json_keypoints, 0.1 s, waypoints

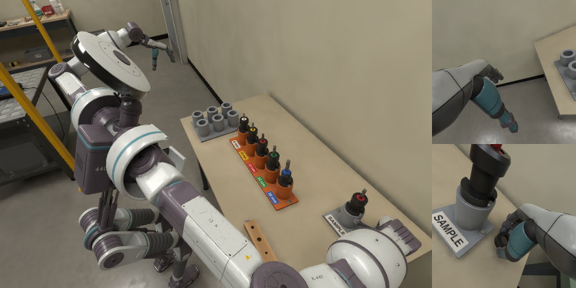R 595 -792 10, 0 0 -100, 100 0 0, 40, tips 22 28 153, 34 88 154, 9 89 154. L 603 587 330, 0 0 -100, -100 0 0, 119, tips 22 14 152, 30 -130 154, 6 -130 154. Camera -47 -740 916, 44 59 -68, 74 -66 -10
{"right": {"points": [595.3, -792.1, 129.7, 564.6, -792.2, 9.8, 625.1, -792.0, 9.6], "thumb": [22.1, 27.8, 152.8], "index": [33.7, 87.9, 154.1], "middle": [8.9, 89.4, 154.3]}, "left": {"points": [602.8, 586.9, 450.0, 533.3, 586.9, 330.0, 672.3, 586.9, 330.0], "thumb": [21.6, 13.5, 151.9], "index": [29.9, -129.7, 153.6], "middle": [5.8, -130.2, 154.5]}}

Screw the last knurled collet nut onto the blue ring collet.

{"right": {"points": [595.0, -791.6, 130.8, 572.8, -792.1, 10.7, 617.7, -792.6, 10.8], "thumb": [23.7, 58.7, 144.1], "index": [32.5, 73.5, 150.5], "middle": [8.7, 73.7, 149.4]}, "left": {"points": [602.7, 586.7, 450.4, 533.2, 586.7, 330.4, 672.2, 586.8, 330.3]}}
